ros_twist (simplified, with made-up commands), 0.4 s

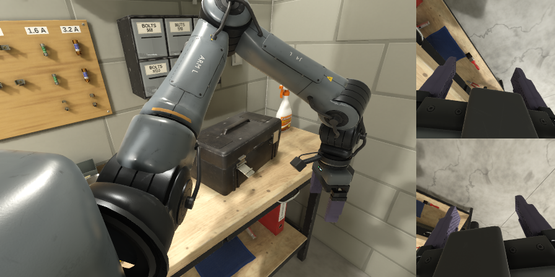R 428 -345 423, 0 0 -100, 0 -100 0, 94. L 360 527 102, 0 0 -100, 13 -99 0, 94. Base. Camera 181 57 516, -23 87 -44, 97 23 -6

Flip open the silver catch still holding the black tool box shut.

right_twist: {linear: {x: 0.000, y: 0.000, z: 0.000}, angular: {x: 0.00, y: 0.00, z: 0.00}}
right_gripper: {position: 0.094}
left_twist: {linear: {x: -0.036, y: 0.206, z: 0.082}, angular: {x: 0.00, y: 0.00, z: 0.62}}
left_gripper: {position: 0.094}
cmd_vel: {linear: {x: 0.000, y: 0.000}, angular: {z: 0.000}}
